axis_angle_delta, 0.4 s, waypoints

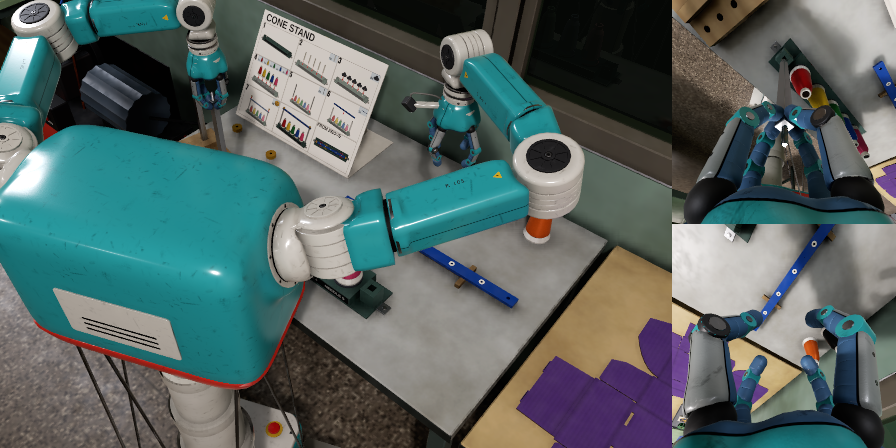R 419 -391 322, -1 0 -100, 85 -53 -1, 57, tips 0 -36 123, 36 0 123, 0 35 123, -36 0 123. L 451 124 308, -1 -1 -100, 92 -39 -1, 7, tips 0 9 123, 9 0 123, 0 -11 123, -12 0 123. Base. Camera -545 -482 1116, 65 22 -72, 31 -95 -1

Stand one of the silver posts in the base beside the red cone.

right position: 0.0 0.0 0.0; index: 0.1 0.0 0.0; middle: 0.0 0.1 0.0; ring: -0.1 0.0 0.0
left position: 0.0 0.0 -0.6; gripper: 0.0; thumb: 0.0 -3.0 -2.4; index: -3.7 0.0 -3.7; middle: -0.1 4.0 -3.8; ring: 3.9 0.0 -3.7
base: 0.0 0.0 0.0
